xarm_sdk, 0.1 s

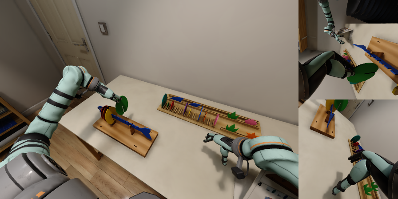R 421 -59 913, 0 0 -100, 64 77 0, 81, tips 13 -11 103, 18 88 105, 3 89 106. L 403 414 1010, 50 -6 -86, 4 100 -5, 0, tips 12 -33 105, 18 -45 106, 3 -46 106. Base. Head 30 37. Camera 123 45 1394, 62 40 -67, 50 -87 -5
right.set_servo_cartesian([420.8, -59.5, 912.8, -179.9, 0.1, 140.3])
right.set_gripper_position(850)
right.move_thumb(12.7, -10.7, 103.2)
right.move_index(17.9, 88.1, 104.6)
right.move_middle(3.0, 89.2, 105.7)
left.set_servo_cartesian([402.7, 414.5, 1010.1, -176.6, 30.1, 179.7])
left.set_gripper_position(2)
left.move_thumb(12.5, -32.7, 105.4)
left.move_index(18.4, -45.1, 105.9)
left.move_middle(3.0, -45.9, 105.8)
base.move(0.0, 0.0, 0.0)
head.move(30.0, 37.1)

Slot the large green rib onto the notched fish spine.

right.set_servo_cartesian([420.9, -59.4, 912.8, -180.0, 0.1, 140.3])
right.move_thumb(12.6, -10.6, 102.7)
right.move_index(17.9, 89.1, 104.5)
right.move_middle(3.1, 88.5, 105.6)
left.set_servo_cartesian([374.8, 449.8, 1019.9, -176.7, 29.9, 179.6])
left.set_gripper_position(5)
left.move_thumb(13.5, -40.2, 103.3)
left.move_index(17.4, -41.0, 104.9)
left.move_middle(3.4, -42.9, 104.6)
base.move(-0.1, 0.1, 0.0)
